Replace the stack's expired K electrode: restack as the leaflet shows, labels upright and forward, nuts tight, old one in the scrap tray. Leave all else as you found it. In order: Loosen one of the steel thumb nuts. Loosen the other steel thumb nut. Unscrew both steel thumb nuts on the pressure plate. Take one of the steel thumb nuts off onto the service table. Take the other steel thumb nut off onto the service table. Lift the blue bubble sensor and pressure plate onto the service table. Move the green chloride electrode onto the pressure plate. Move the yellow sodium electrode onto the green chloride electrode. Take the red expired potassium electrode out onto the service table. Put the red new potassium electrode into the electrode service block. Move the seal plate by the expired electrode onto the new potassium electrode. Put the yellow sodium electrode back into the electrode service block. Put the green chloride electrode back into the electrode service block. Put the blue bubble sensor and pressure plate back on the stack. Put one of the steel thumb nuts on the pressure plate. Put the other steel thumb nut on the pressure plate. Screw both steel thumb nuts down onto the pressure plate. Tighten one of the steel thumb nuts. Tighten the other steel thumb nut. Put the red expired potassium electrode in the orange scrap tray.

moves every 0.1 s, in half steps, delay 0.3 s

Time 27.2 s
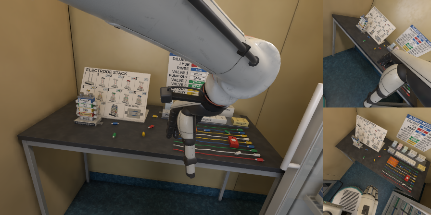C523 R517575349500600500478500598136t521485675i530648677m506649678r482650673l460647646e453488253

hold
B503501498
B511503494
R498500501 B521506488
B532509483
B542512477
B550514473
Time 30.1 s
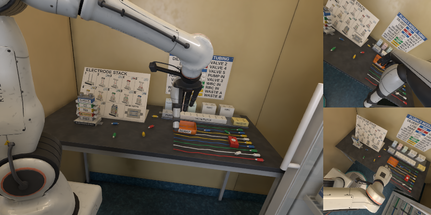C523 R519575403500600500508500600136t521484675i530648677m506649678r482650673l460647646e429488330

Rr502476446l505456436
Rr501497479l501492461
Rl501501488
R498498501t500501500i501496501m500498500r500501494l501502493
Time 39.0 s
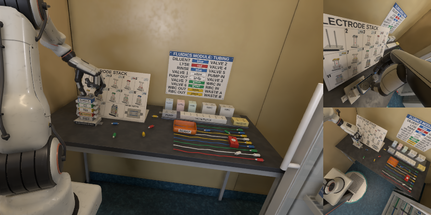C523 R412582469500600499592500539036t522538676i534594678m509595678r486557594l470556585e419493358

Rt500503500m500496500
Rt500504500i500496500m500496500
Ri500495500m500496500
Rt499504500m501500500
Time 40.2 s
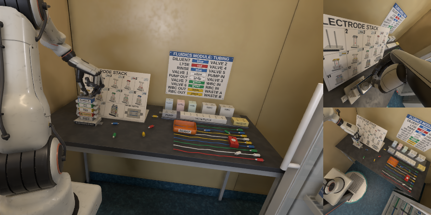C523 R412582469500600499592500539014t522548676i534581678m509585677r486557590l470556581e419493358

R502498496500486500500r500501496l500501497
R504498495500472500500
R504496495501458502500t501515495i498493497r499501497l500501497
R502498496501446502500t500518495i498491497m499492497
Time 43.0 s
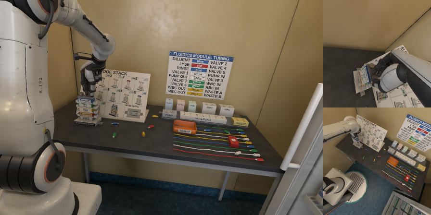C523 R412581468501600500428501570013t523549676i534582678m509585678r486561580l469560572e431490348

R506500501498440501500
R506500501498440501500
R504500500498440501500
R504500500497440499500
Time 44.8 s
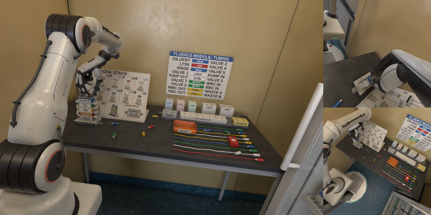C523 R412581469500600499410499457014t521548676i535581678m509586678r486561580l469560572e433508386

R501490497t500494500i500507500m500505500r500499502l500499502
R501466497502502499500t500491500i500513499m500509499r500500505l500500504
R499444498502508499500i500511500m500507500r500498505l500498505
R496448498500526500500i500505500m500503500r500497509l501497508
R494468499500544500500
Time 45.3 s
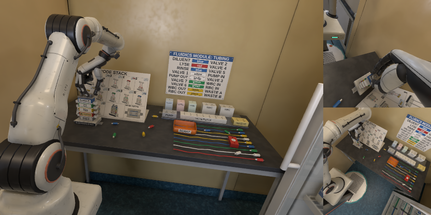C523 R413581469500600499410500457022t521544676i534586678m509590678r486561580l469559573e433508386

R493486497500556500500r500499507l501498504
R492494498501564502500r500500503l501500502
R490498499503566501500r500500502l501500502
R490500499504564500500
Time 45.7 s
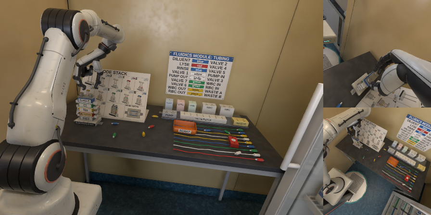C523 R412572469501600499404500473037t521538676i534596678m509596678r486557590l469556582e433504380

R490500499506564501500
R491498496506564501500
R491498496504566500500
R489498498504566500500
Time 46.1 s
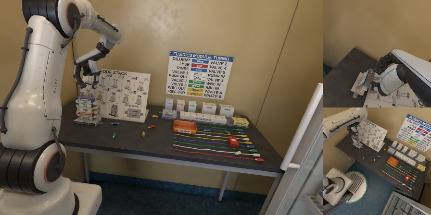C523 R409572469501600498402502521038t521537676i534596678m509596678r486557593l470556584e433496366

R492500498504564500500
R492500498504560500500
R492498498504556500500
R490498499503552501500
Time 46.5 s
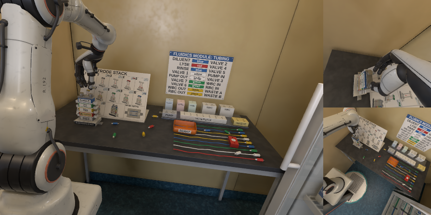C523 R407572469501600498424502565038t521537676i534596678m509596678r486557594l470556584e430490351

R492500498502550499500
R492500498503548498500
R492500498503546498500
R492500498502546499500
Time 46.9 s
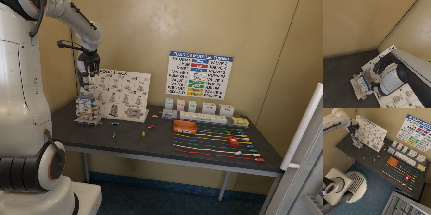C523 R406572469500600498457502590038t521537676i534596678m509596678r486557594l470556584e429488341

R490500499501546497500
R490500499501546497500
R491500501501550497500
R491502501499558498500
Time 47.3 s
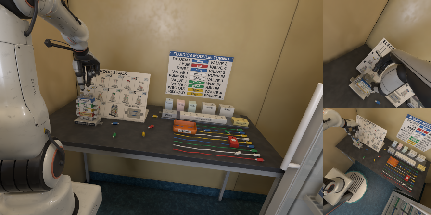C523 R404572469499600499492501600038t521537676i534596678m509596678r486557594l470556584e428488337

R491502501499562498500
R491502501501564497500
R490502499501562497500
R490504499499560498500
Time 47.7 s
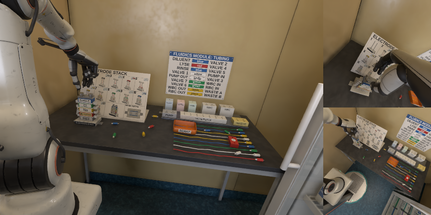C523 R402572470499600499531501595038t521537676i534596678m509596678r486557594l470556584e426488340

R493512500499546498500
R497524499499530498500
R499522498497516499500
hold
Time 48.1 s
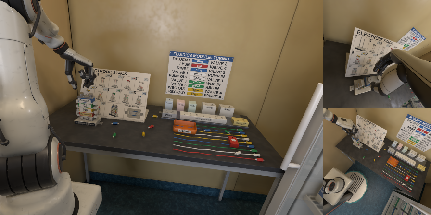C523 R400573470499600500570500571038t521537676i534596678m509596678r486557594l470556584e421490349

hold
hold
R502510496m500499500
R504522495t500504500i500496500m500495500
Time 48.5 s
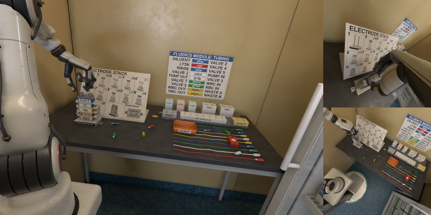C523 R399576470500600500580500560038t521537676i534596678m509596678r486557594l470556584e418492354

R504524495499498498500
R503518498i500496500m500495500
R502510499t500503500i500496500m500495500
Ri500496500m500495500
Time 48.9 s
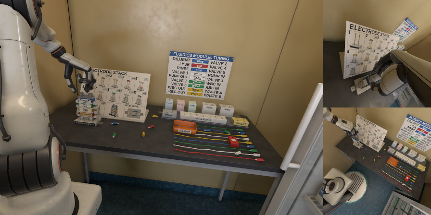C523 R399579470500600499580500560035t521538676i534595678m509594678r486557594l470556584e418492354

Rt500503500i500496500m500495500
Rt500503500i500496500m500495500
Rt500503500i500496500m500495500
Rt500503500i500496500m500500499
